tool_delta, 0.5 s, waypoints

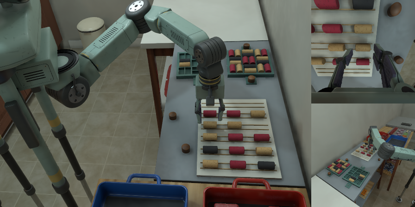R 98 731 741, 1 100 0, -99 0 12, 54. Base. Camera 795, -7 66 74, 99 11 0

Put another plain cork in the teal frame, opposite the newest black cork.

R499498521 B500500500
